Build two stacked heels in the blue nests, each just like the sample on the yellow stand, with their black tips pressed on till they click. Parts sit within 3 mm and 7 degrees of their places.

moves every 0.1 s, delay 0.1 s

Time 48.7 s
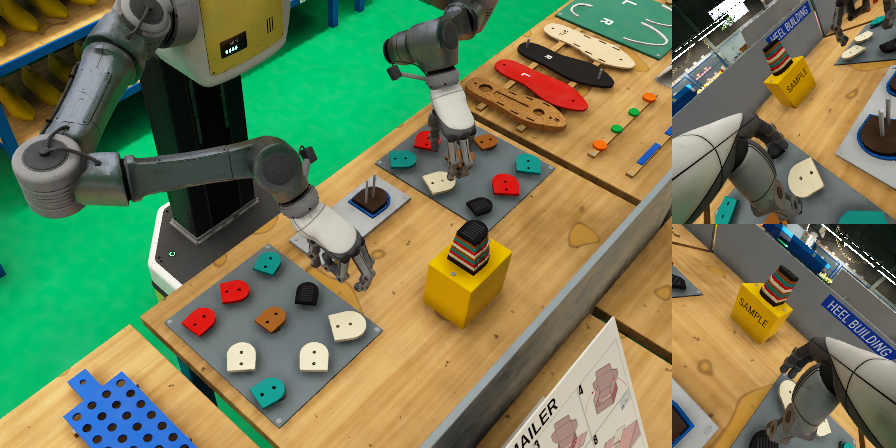C547 R504737441500600501582501443071t512507634i525594635m507595636r489544572e393690452 L555741514500600500460500592071t511493634i526406636m506405635r489456571e579714617

R503506478499530500500
R503507478499530500500 L500501502
R503508479499530500500 L500499501
R502509481499528500500
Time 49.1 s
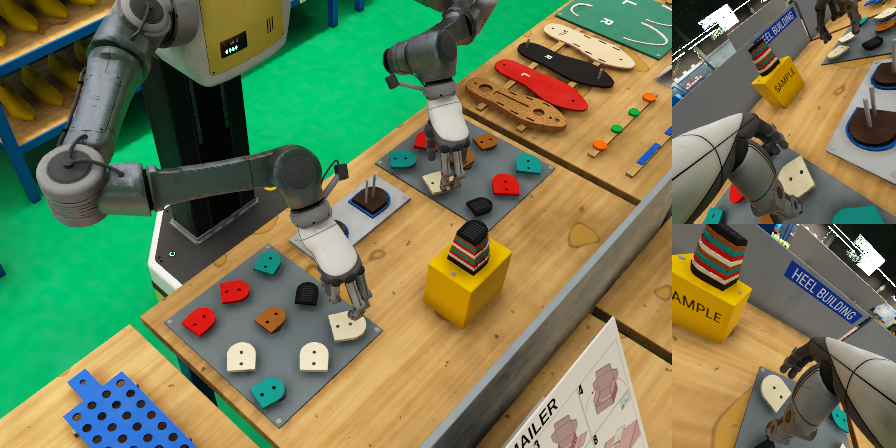C547 R505740432500600501551501414071t512507634i525594635m507595636r489544572e401695452 L554745513500600500467500594071t511493634i526406636m506405635r489456571e578715618

R501509487499521500500
R500509493499513501500
R500505499499506501500
R500501501e505499500
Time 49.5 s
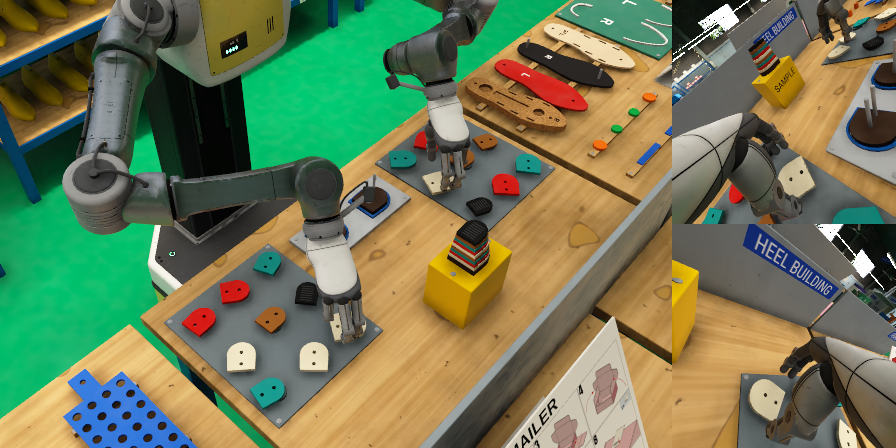C547 R506745426500600501523501403071t512507634i525594635m507595636r489544572e409700452 L554745513500600500467500594071t511493634i526406636m506405635r489456571e578715618

R500499501
hold
hold
hold
L499499501
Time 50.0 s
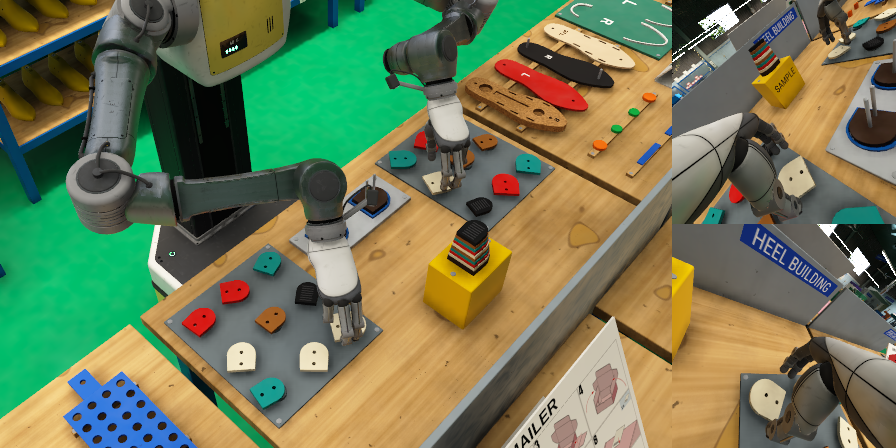C547 R506745425500600500522500402071t512507634i525594635m507595636r489544572e410699452 L554745513500600500467500594071t511493634i526406636m506405635r489456571e578715618

L499499502
hold
hold
hold
L500507501t500497500i500503500m500503500
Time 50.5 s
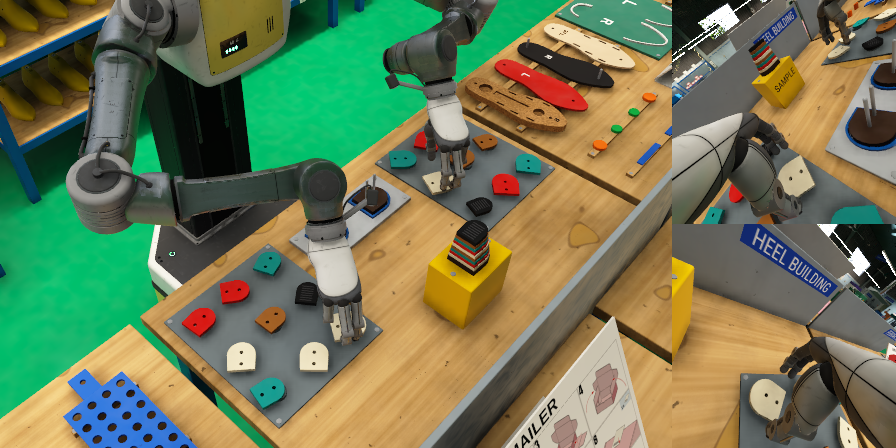C547 R506745425500600500522500402071t512507634i525594635m507595636r489544572e410699452 L554745514500600500467501594071t511493634i526406636m506405635r489456571e578715618

L500515501t500497500i500501500m500502500
L500517501t500490500i500504500m500505500r500500498
L500513501t500499500i500502500m500502500r501500500
L500508501t500498500i500505500m500505500r500500501
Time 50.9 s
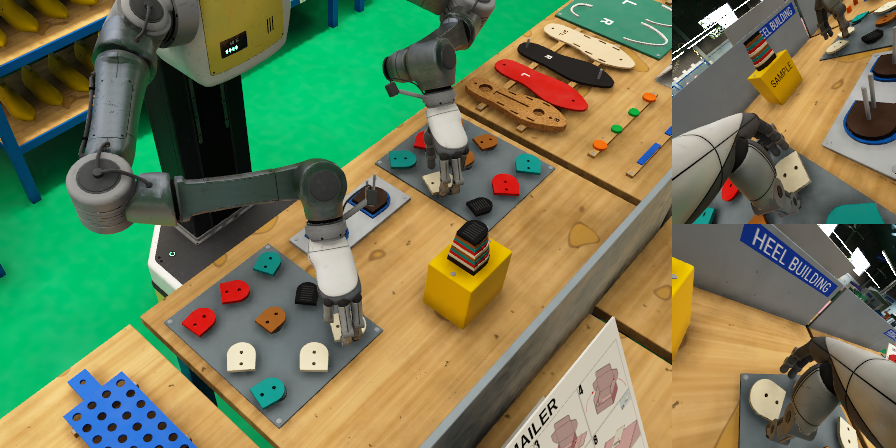C547 R506745425500600500522500402071t512507634i525594635m507595636r489544572e410699452 L554750513500600500467500594064t512488634i526408636m506408635r489456570e577718619

L500504501t501497500i500505500m500505500
Li500505500m500505500
L499500501t501496500i500505500m500505500
Lt500501500i500505500m501500500
